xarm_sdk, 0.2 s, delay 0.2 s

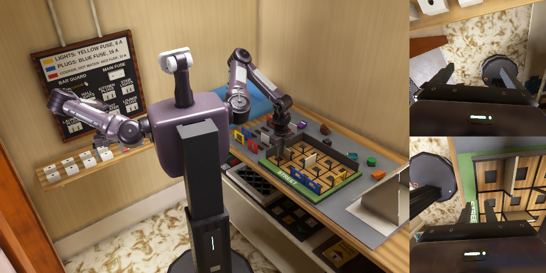R 143 -470 121, 0 0 -100, 28 -96 0, 29. L 443 351 151, 0 0 -100, 0 -100 0, 110. Base. Camera -1098 226 1189, 80 -20 -56, -30 -95 -8
right.set_servo_cartesian([142.6, -470.0, 121.3, -180.0, 0.2, 16.1])
right.set_gripper_position(227)
left.set_servo_cartesian([443.4, 351.0, 150.6, 180.0, 0.1, 0.0])
left.set_gripper_position(850)
base.move(0.0, 0.0, 0.0)

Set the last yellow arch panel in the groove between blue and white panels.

right.set_servo_cartesian([222.1, -447.1, 121.7, -179.9, 0.0, 16.2])
left.set_servo_cartesian([443.3, 351.0, 150.6, 179.9, 0.1, 0.0])
base.move(0.0, -0.1, 0.0)
